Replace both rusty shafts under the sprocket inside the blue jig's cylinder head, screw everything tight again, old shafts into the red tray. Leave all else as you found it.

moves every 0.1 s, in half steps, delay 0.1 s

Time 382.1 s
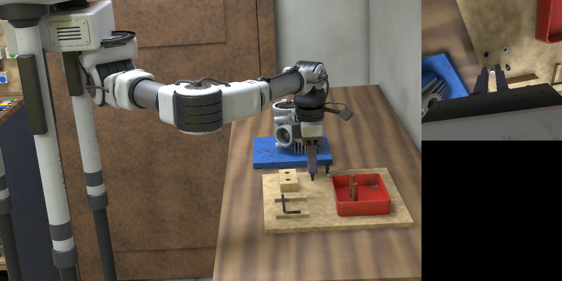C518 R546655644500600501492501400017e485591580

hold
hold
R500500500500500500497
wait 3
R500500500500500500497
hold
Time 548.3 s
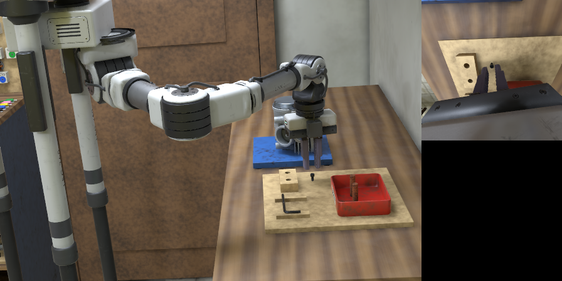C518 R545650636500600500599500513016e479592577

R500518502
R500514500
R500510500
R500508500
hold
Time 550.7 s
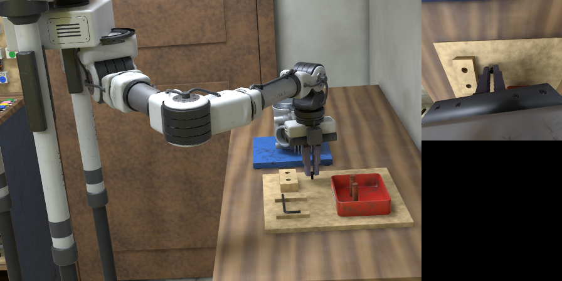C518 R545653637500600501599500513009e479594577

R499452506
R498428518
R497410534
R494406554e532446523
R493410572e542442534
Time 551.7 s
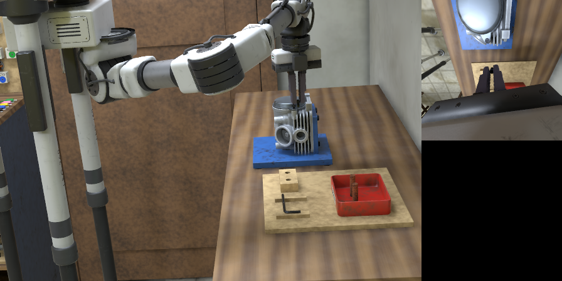C518 R542616667500600500599500513009e495573590

R487478616e556472580
R488494614e554484581
R489506608e548492580
R489520588e537500565
R492528564
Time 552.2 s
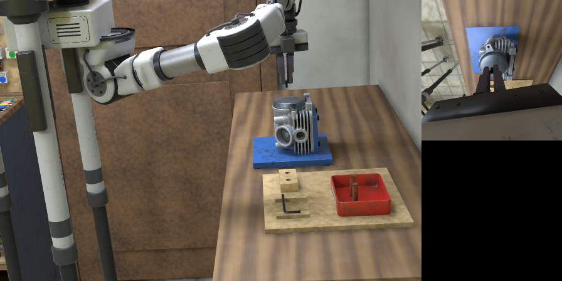C518 R539614699500600500599500513009e511567615

R496528536
R498524518
R499518506
R500512502
hold
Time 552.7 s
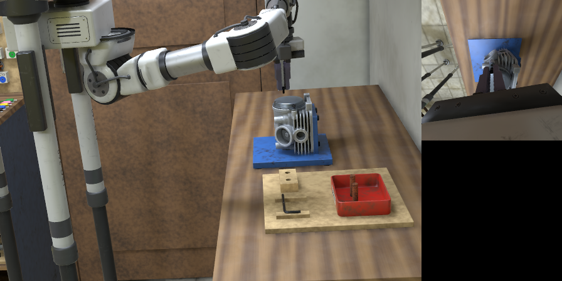C518 R538619705500600500599500513009e514570619

hold
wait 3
R500504500
R500508500
R500508500
R502506500
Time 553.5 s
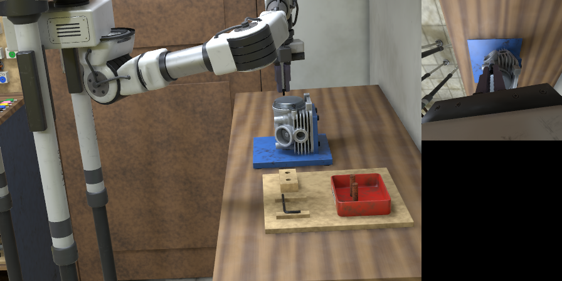C518 R538621705500600500599500513009e514570619

R500506500
R500506500
R500504500
R500502500
R500502500
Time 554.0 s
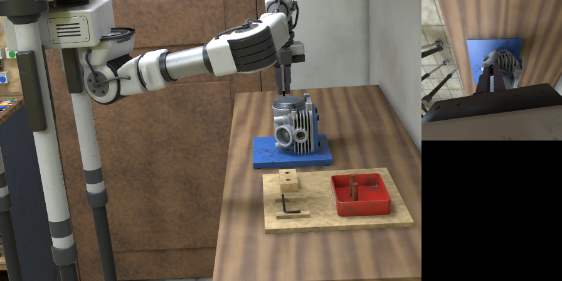C518 R538622705500600500599500513009e514571619

R500504500
hold
hold
hold
R500504502
R500508500
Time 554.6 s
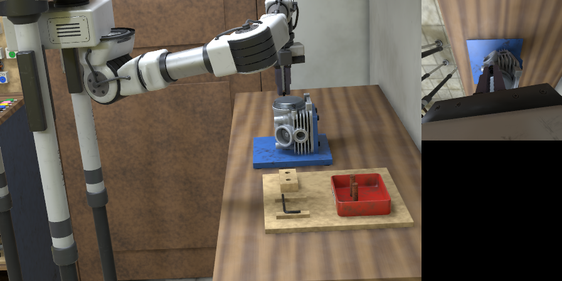C518 R538623705500600500599500513009e514572619

R500508500
hold
hold
R500500500500500500507
hold
hold
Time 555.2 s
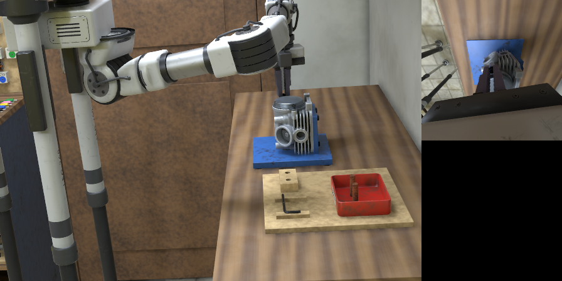C518 R538624705500600500599500513011e515572619

hold
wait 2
R500496500
R500492500
R500486500
R500480500e497482503
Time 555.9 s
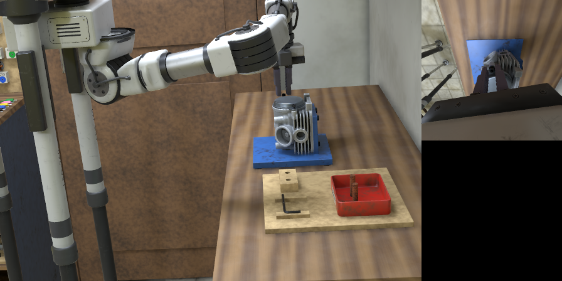C518 R538622705500600500599500513016e514571619

R500482500
hold
hold
hold
R500478490499502496495
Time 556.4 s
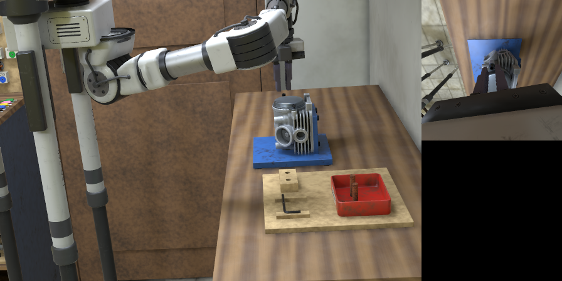C518 R538620705500600500599500513016e514569619

R502460474500502492500
R503460441500504490500
R505472409499506485500e451484422
R504490388499506484500e435492404
R499508381499506485500e426508398
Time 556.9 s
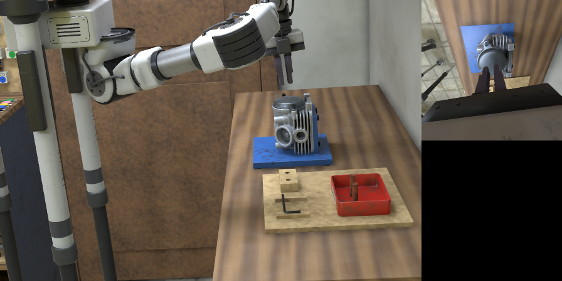C518 R539612687512599500599489509011e503565603

R495522380499506485500e419522401
R493528382499504485500e412530405
R489534383499504487500e405534412
R486536384499506487500e395536418
R482540386501506488500e387546426
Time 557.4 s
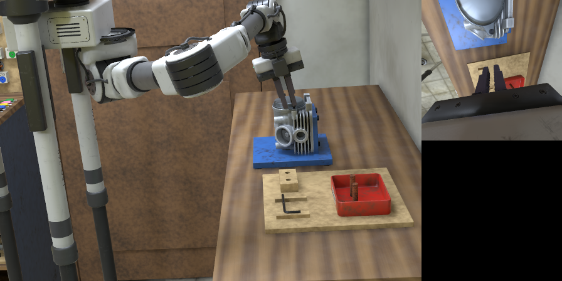C518 R536620655524597499597476505011e478574578

R478542387501506488500e379552435
R475544388499504487500e374548448
R472546392499504487500e368552459
R470546393501506488500
R468548393501506486500e359558488
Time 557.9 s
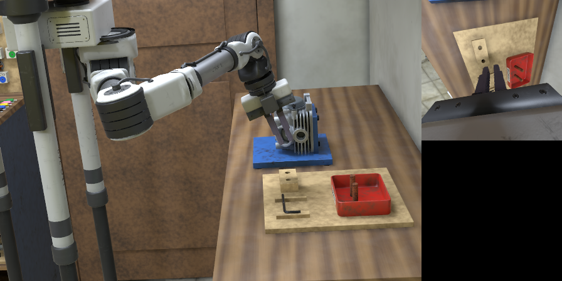C518 R529632625536593498593464500011e443589565

R467552397501504486500e359554500
R468552403501504488500e372554513
R475546419501504488500e395548520
R483540437500504490500e422540520
R491530457500504492500e451528516
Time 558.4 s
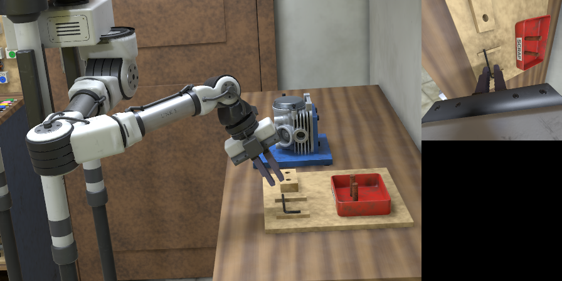C518 R521644603546589498589454497011e415600567

R497520475
R501514488501502496500
R501510494
hold
hold
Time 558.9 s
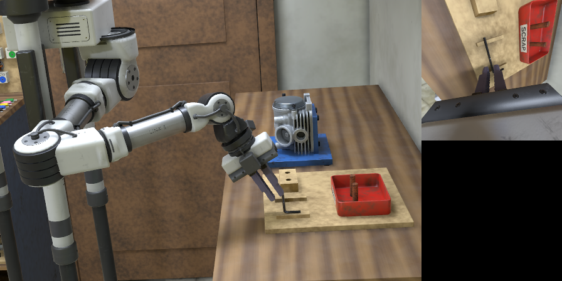C518 R521648598550587497587450495011e408606569

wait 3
R509518498
R517534498498500498500
R519534498
R515526499
R508514500
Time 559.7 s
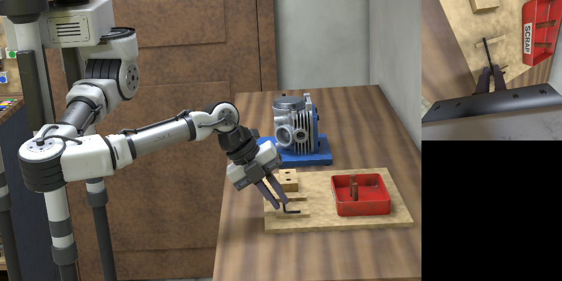C518 R524654597550586496586449495011e410610570

hold
hold
R502502500500500500497
hold
hold
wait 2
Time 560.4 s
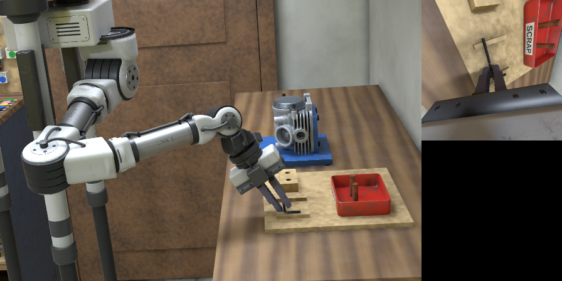C518 R525655597550586496586449495006e411610569

R500502500500500500497
hold
hold
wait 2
R501476504503502505508
R502452511508502512500
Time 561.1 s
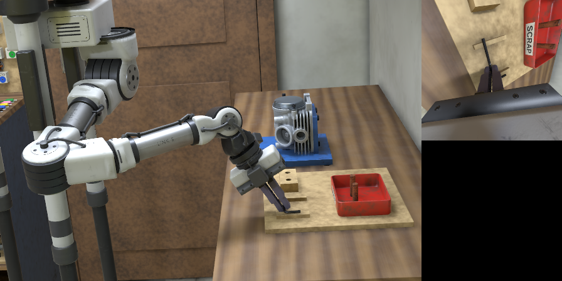C518 R524655597550586496586450495005e412609569

R505432532513504523500
R509420555519508535500e602428475
R515418581524510542500e627422480
R520424596525512544500e641424494
R522432605523512546500
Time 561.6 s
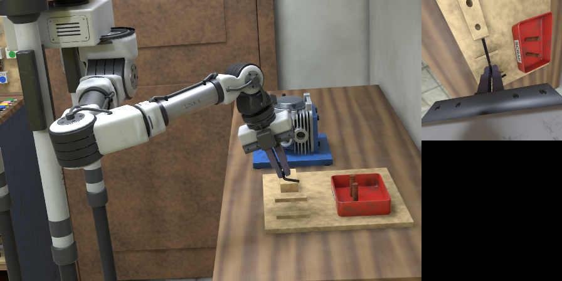C518 R527637608528596507595473484005e431594564

R523440609520512547500
R524448614520510547500e641460539
R526452616520510549500e633466549
R526454618520512549500e628480561
R526458618518512551500e620490569
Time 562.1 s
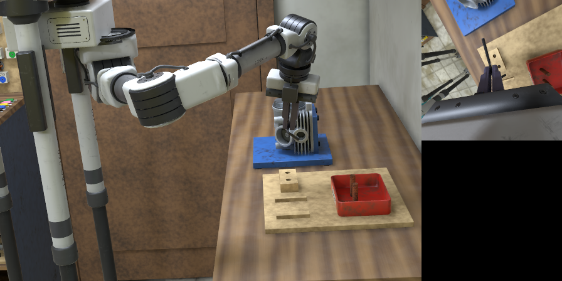C518 R534620641482594527593526472005e477580576

R527462619515512552500e614500578
R527464619515510552500e608508587
R526472616515510554500e595514590
R524478606513508554500e581528589
R519488582510506547500e560530574
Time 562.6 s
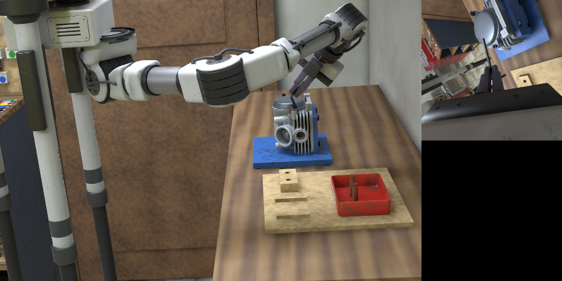C518 R542610673443570543565570471005e505583599

R514498558508506537500
R507504534507504526500
R502506517505502515500
R501506506502502509500
R500504502
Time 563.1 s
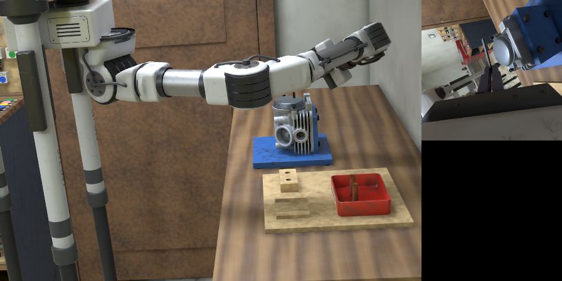C518 R545610684429550550542587474005e511589608

R500502500500500502500
hold
hold
hold
hold
R500502498500512500490
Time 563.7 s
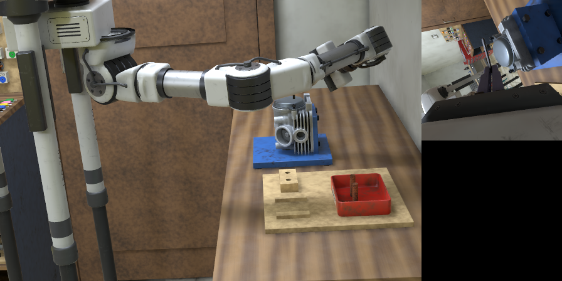C518 R545611684428549550541587474005e511589609

R502504498500524500500
R505504495500536500500e464506447
R506506493500542500500e454518439
R506506493500546500500e450544440
R508506493500546500500e446558445
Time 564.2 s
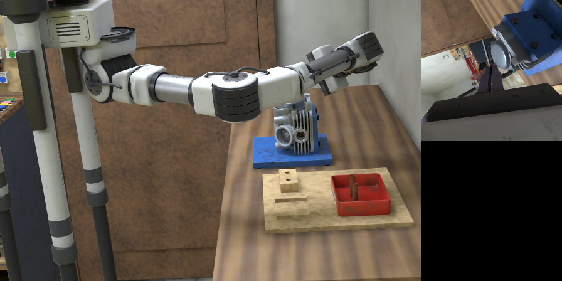C518 R546612683448549570530587461004e501594595

R510506492500546500500
R510506492502542500500
R506504493502534500500
R503504495500524500500
R503504497
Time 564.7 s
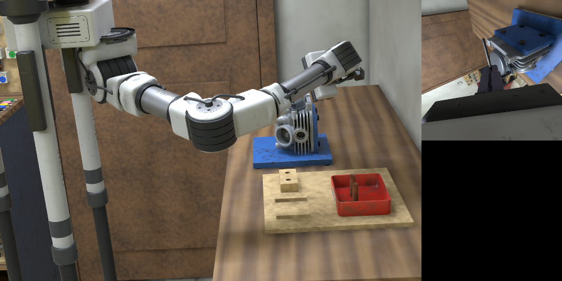C518 R548613682473548583516588454004e490601585

R502506498
R500506500500500500500
R500506500
R500504500
hold
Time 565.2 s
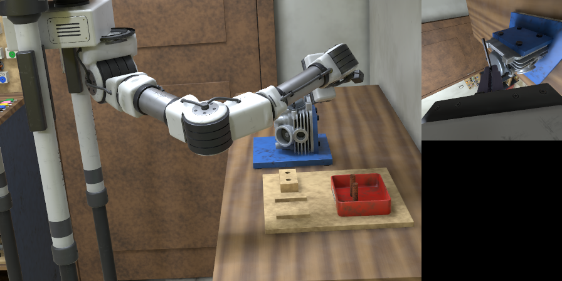C518 R548614681476548584515588454004e488602584

hold
hold
R500500500
R500502500
hold
R500502500
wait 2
R500502498500514500500e479494483
R501502494500526500500
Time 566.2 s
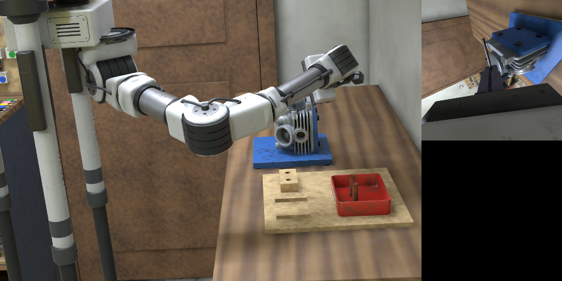C518 R548615681477548584514588454004e487602583

R502500492498532498500
R502500492498532500500
R500502492500532502500e451486469
R500502492500530500500
R499500494500518500500
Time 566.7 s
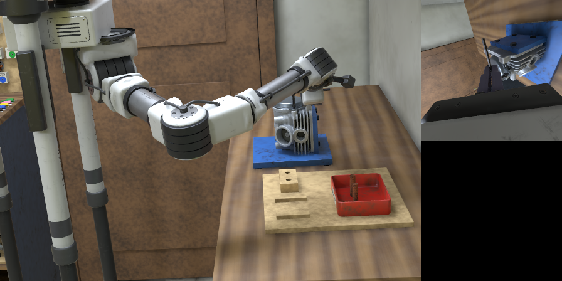C518 R549615680501548588501587452004e477600576

hold
hold
R498500500500498502514
hold
R498500500500500500500
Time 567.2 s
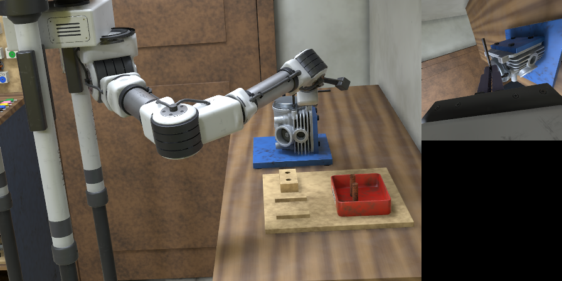C518 R549615679507548587497588452005e474599574

hold
R502502500498500502500
R504504501487496512500
R504504499477492522500
R504502501462492516500
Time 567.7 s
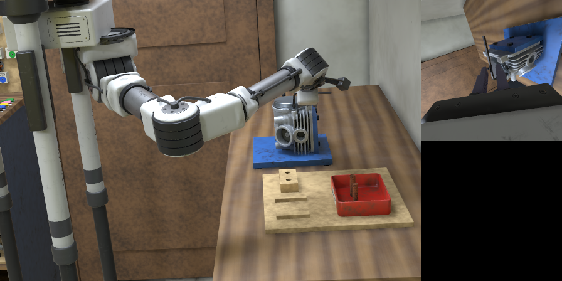C518 R549616679505552585495586449018e475596575

R502502500449492507500e546380534
R498502500438492503500
R496502499430494503500
R492504498428494503500e553402577
R486506499432492502500e556454572
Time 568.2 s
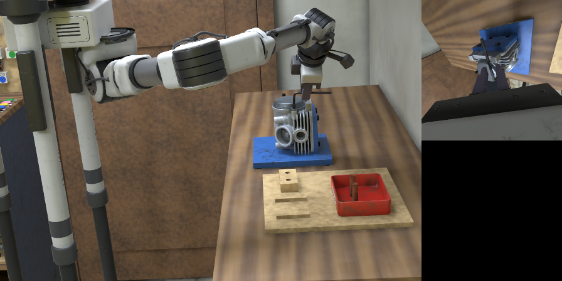C518 R549616679493589544492544410018e491562591

R482508498440494501500e552486560
R482508496451496502500e544498551
R480508498469498501500e528506531
R482510500485498501500e512508511
R484508499e504508501
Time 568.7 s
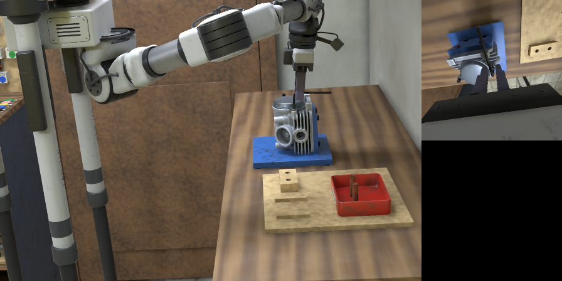C518 R544619678490599502496502400018e501561602

R490506500498500500500e501508496
R494502501e498502498
hold
R500500500
hold
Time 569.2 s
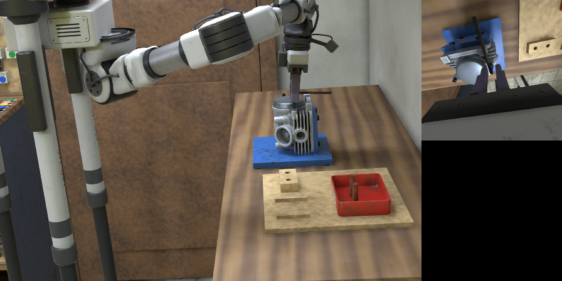C518 R542620678490599501496500400018e501561602

hold
hold
R500500500500500500482
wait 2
R500500500500506498500
R500500500498542489500
R498502500496582483500e486492487
R498502500495600487500e492498490
R500502500497604495500e501510496
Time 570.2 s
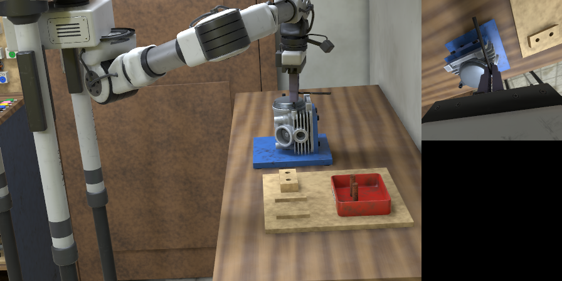C518 R542620678497600501466500406005e499560600

R500500500500604500500
R500500500500604500500e500504498
R500500500500604500500e502506498
R500500500500596500500
R500500500500560500500
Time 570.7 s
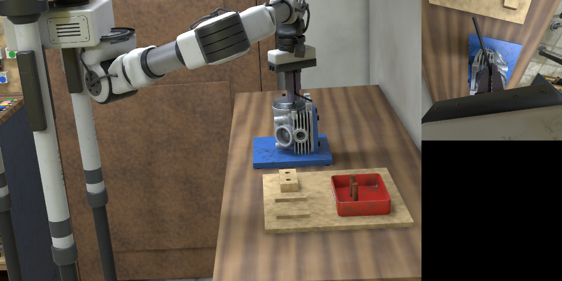C518 R541620678500600500403500475004e499561599

hold
hold
R500500498500500500500
hold
R500494500
R500488500500492500500
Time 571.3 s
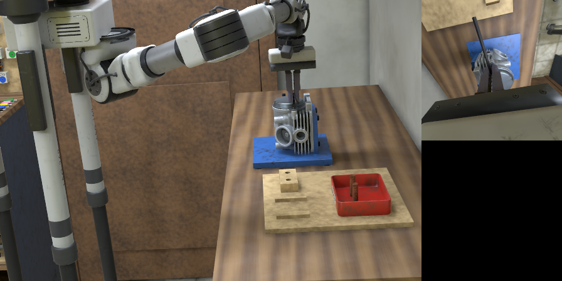C518 R541619678500600501400500501004e499560599

R500490500500452500500
R500498500500408500500e507522497
R500502500500386500500
R500500500500382500500
R500500500500382500500e511534498
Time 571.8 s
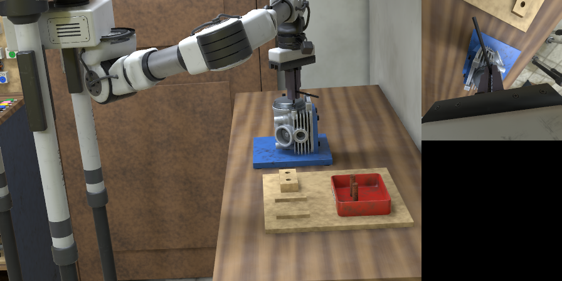C518 R541618678499600501429500430004e501566599

R500500500500382500500
R500500502500382500500e510528502
R500500502500382500500
R500500500500382500500e507522504
R500500500500384498500
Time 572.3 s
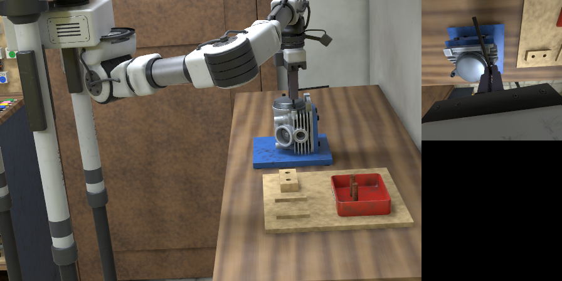C518 R541618678499600501520501402004e503573599

R500500500500384498500e498494500
R500500500500382500500e498490500
R500498500500382500500
R500500500500382500500e500500500
R500500500500382500500e496484499
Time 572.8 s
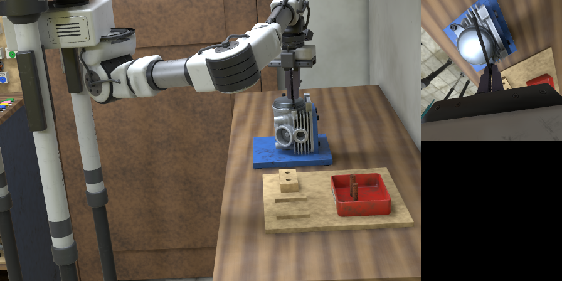C518 R541618678499600500599501484004e503575599

R500500500500382500500
R500500500500382500500e504514501
R500500500500382500500e496486499
R500500500500382498500e496488499
R500500500502384498500
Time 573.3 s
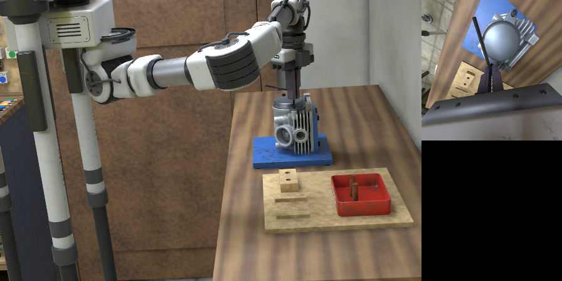C518 R541618678499600500567501574004e503574599

R500500500500384500500e498498498
R500500500500382500500e498484502
R498498500500382500500
R500500500500390500500e506524501
R502504500500432500500
